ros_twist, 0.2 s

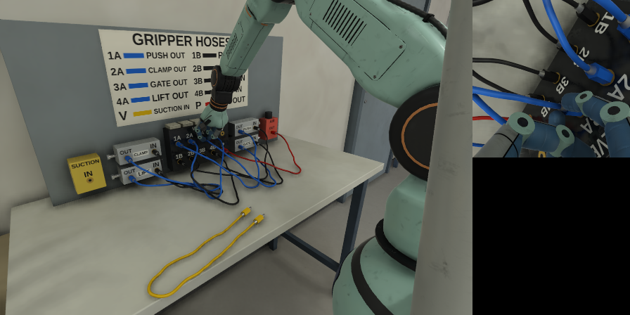R 666 -62 130, 45 1 -89, 89 0 45, 27, tips 0 28 100, 12 14 147, -11 14 147. Base. Camera -83 405 413, 72 -58 -37, -63 -78 -1

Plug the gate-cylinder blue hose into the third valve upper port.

twist: {linear: {x: 0.000, y: 0.000, z: 0.000}, angular: {x: 0.00, y: 0.00, z: 0.00}}
gripper: {position: 0.036}
thumb: {thumb_x: 0.000, thumb_y: 0.000, thumb_z: 0.006}
index: {index_x: 0.010, index_y: -0.009, index_z: 0.009}
middle: {middle_x: -0.043, middle_y: 0.009, middle_z: 0.012}
cmd_vel: {linear: {x: 0.000, y: 0.000}, angular: {z: 0.00}}
